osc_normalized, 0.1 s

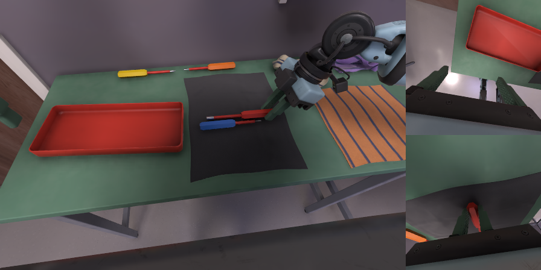R 505 -216 23, 0 39 -92, -100 0 -1, 22. L 415 311 174, 0 0 -100, 0 -100 0, 110. Base. Head -7 56. Camera 214 -9 380, 55 -7 -83, -12 -99 0

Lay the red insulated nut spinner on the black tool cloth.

[0.000, 0.000, -0.005, 0.000, 0.005, 0.001, 1.00, 0.000, 0.000, 0.000, 0.000, 0.000, 0.000, -1.00, 0.000, 0.000, 0.000, 0.000, 0.000]
